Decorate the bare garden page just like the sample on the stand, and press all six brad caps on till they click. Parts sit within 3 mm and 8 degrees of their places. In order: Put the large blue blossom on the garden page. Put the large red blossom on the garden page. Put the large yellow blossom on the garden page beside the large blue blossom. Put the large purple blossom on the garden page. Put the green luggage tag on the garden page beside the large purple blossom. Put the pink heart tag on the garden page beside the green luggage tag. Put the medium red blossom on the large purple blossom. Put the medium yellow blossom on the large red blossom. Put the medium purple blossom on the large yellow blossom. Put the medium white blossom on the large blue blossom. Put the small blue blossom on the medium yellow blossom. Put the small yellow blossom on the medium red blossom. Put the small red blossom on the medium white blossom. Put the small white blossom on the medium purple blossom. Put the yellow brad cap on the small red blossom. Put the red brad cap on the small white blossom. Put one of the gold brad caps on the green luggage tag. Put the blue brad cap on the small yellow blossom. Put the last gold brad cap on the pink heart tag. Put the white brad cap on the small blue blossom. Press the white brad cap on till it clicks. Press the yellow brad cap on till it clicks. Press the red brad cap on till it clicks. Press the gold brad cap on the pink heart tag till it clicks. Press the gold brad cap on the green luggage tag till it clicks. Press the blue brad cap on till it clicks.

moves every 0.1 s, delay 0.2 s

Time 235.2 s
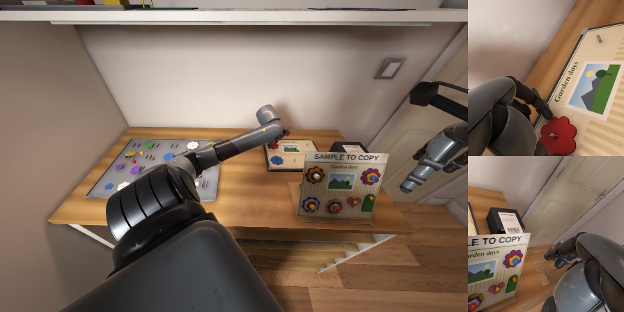C545 R589561299499600500580501559096t517487622i529606623m506607625r482607621e608531205 L549626403498600503445501417029t517485624i526423625m506456575r487459567e460598336 E554544

L477483500
L461486501500499500500e467492495
L450492500499498499500
L446496500
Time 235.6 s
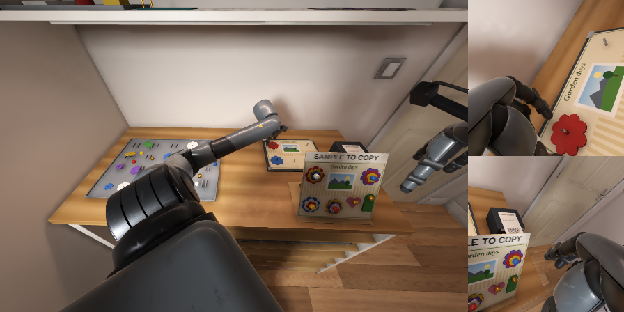C545 R589561299499600500580501559096t517487622i529606623m506607625r482607621e608531205 L544620403498600503445502417029t517485624i526423625m506456575r487459567e456596336 E554544

L444499500499499500500
L445500501499498500500
L445500501
L445500500499498500500
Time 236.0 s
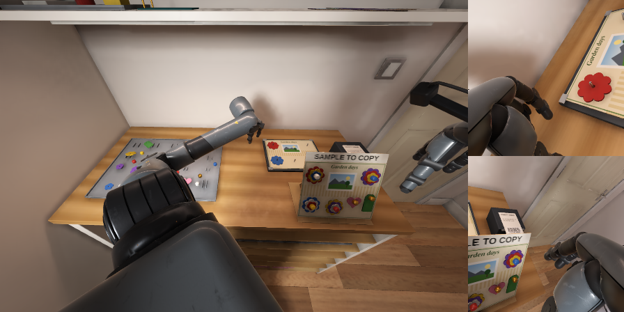C545 R589561299499600500580501559096t517487622i529606623m506607625r482607621e609531205 L521618403499600502446502416029t517485624i526423625m506456575r487459567e438595329 E554544

L445500500499498500500
L445500500499498500500
L445500500
L446501500499498501500
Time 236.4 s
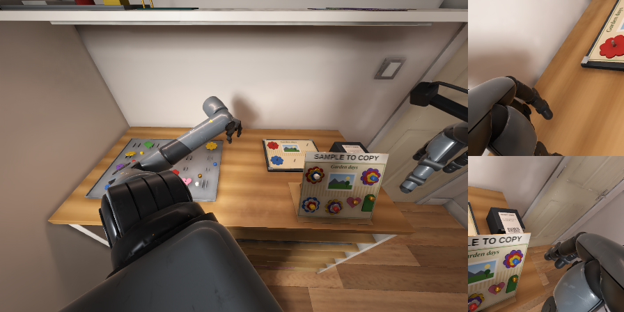C545 R589561299499600500580501559096t517487622i529606623m506607625r482607621e608531205 L498618403500600501448501415029t517485624i526423625m506456575r487459567e425594318 E554544

L452503499
L463506499500499500500
L477505500
L490503500
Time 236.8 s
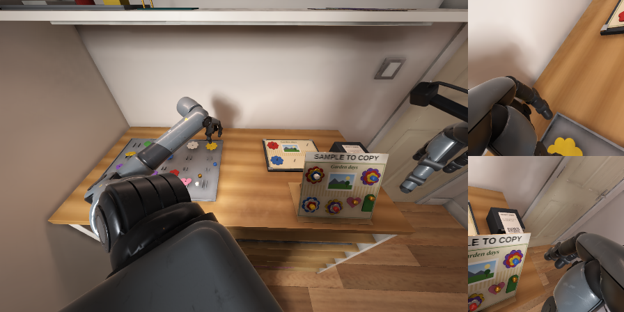C545 R589561299499600500580501559096t517487622i529606623m506607625r482607621e609531205 L475619403500600500450500413029t517485624i526423625m506456575r487459567e417594307 E554544

hold
hold
hold
L504506499
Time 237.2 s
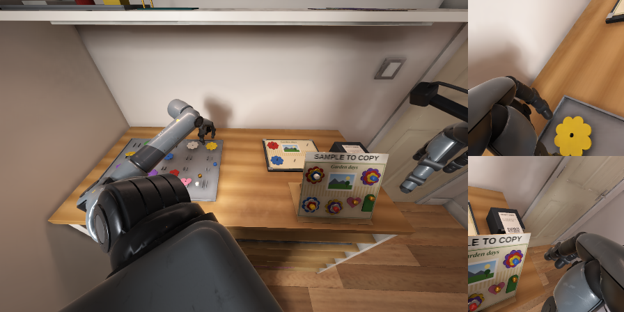C545 R589561299499600500580501559096t517487622i529606623m506607625r482607621e608531205 L469620403500600501450501413029t517485624i526423625m506456575r487459567e415594304 E554544

L508512497
L507513497
L505512498
L502509499
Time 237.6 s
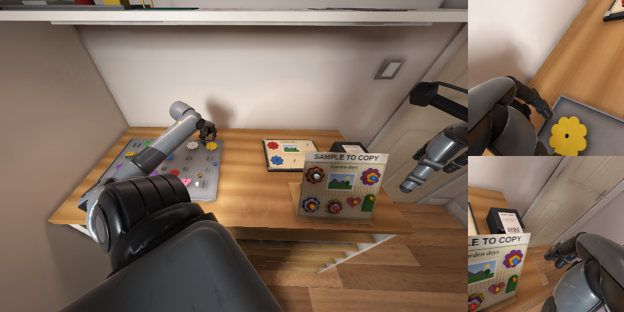C545 R589561299499600500580501559096t517487622i529606623m506607625r482607621e609531205 L470623402500600500450500413029t517485624i526423625m506456575r487459567e416595304 E554544

L501507500
hold
Lt500499500
hold
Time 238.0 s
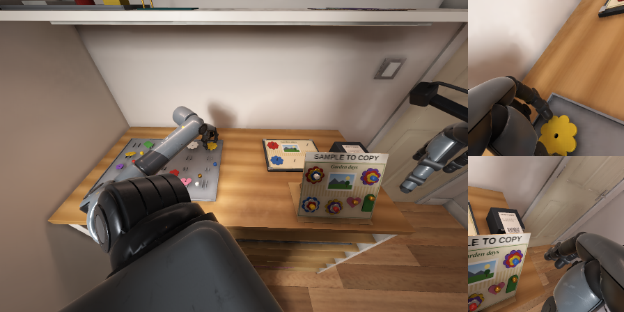C545 R589561299499600500580501559096t517487622i529606623m506607625r482607621e608531205 L472627402500600501450501413029t517485624i526423625m506456575r487459567e416597303 E554544

hold
Lt500495500i499505500
hold
Lt500495500
Lt501495500i500505500
Lt501495500i500505500
Lt501495500i500505500
Lt500495500i499506500
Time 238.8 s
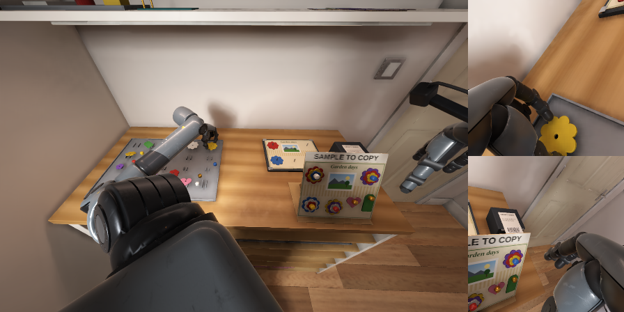C545 R589561299499600500580501559096t517487622i529606623m506607625r482607621e608531206 L472627402500600501450501413025t516482624i526426625m506456575r487459567e416597303 E554544

Lt500495500i500503500
Lt500495500i500501500
L499503499t501497499i500505499
Lt501493498i499509498m500500498r500500498
Lt501492498i499511497m500500497r500500497
Li499511498m500500497
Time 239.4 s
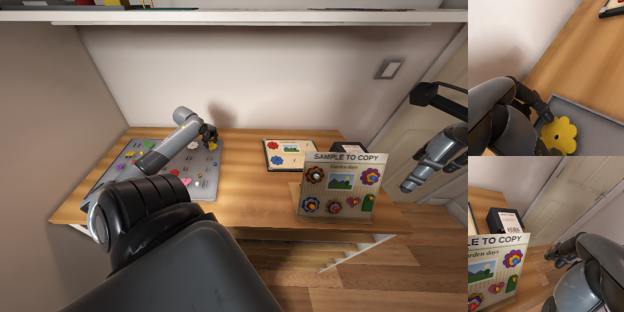C545 R589561299499600500580501559096t517487622i529606623m506607625r482607621e608531206 L472627402500600501450501413020t516479624i526428625m506456575r487459567e416597303 E554544

Lm500500497r500500497
Lm500500497r500500497
hold
Lm500500497r500500497
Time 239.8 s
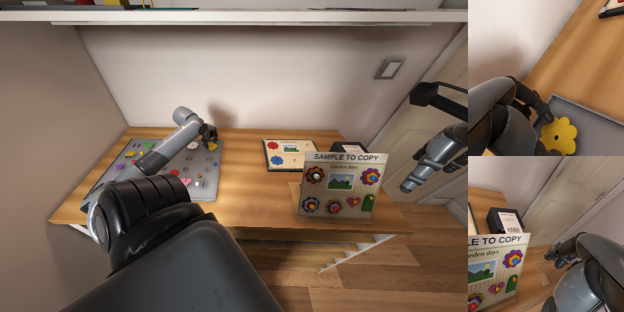C545 R589561299499600500580501559096t517487622i529606623m506607625r482607621e608531206 L472627402500600501450501413021t516480624i526428625m506456571r487459563e416597303 E554544

hold
L499501500m500500497r500499497
L499498500
L501492499m500500497r500499498
L505484499500501500500
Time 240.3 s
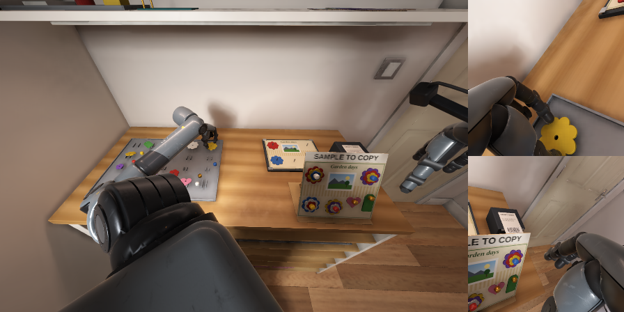C545 R589561299499600500580501559096t517487622i529606623m506607625r482607621e608531206 L472627402500600501450501413021t516480624i526429625m506456567r487459559e416597303 E554544

L515481496500504500500
L529482493500508500500m500499499r500499499
L539487490499510500500
L546493488499511500500
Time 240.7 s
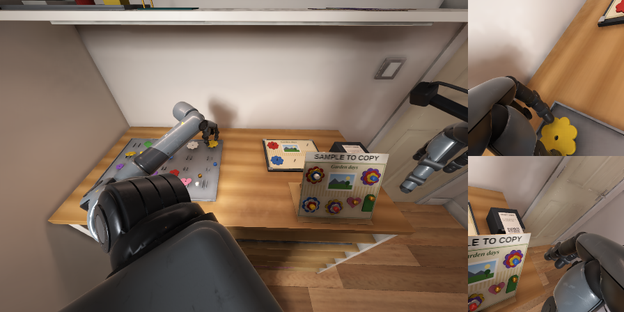C545 R589561299499600500580501559096t517487622i529606623m506607625r482607621e609531205 L475621401500600501448501415021t515480624i526429625m506456564r487458557e416595305 E554544

L548497487500512500500
L549499487500512500500e511496518
L549499487500512499500e512495520
L550499487500512499500e515497520
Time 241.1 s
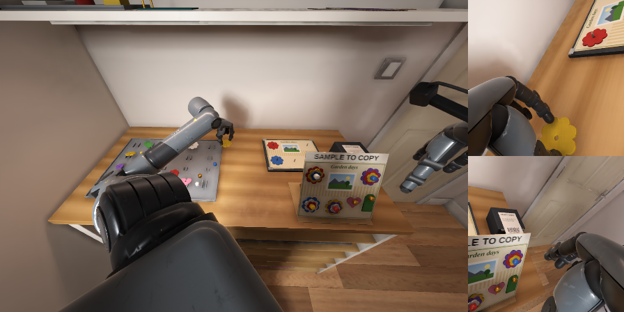C545 R589561299499600500580501559096t517487622i529606623m506607625r482607621e608531205 L493618396500600500435500424021t515480624i526429625m506455564r486457556e420594312 E554544

L549500487500512499500
L549500487500512499500
L549500487500512499500
L549499486500512499500
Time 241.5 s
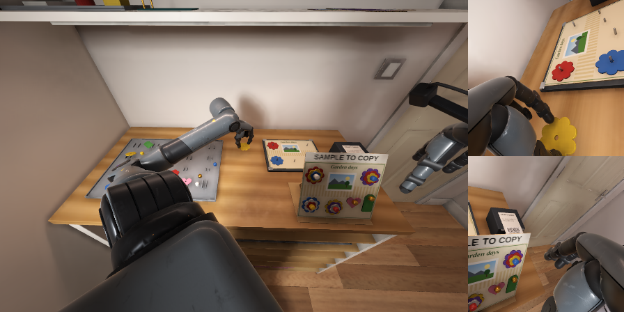C545 R589561299499600500580501559096t517487622i529606623m506607625r482607621e608531205 L515618390500600500422500437021t515480624i526429625m506455564r486457556e427593322 E554544

L548499486500512500500
L550500486500512499500
L550500486500512499500
L549500486500512499500
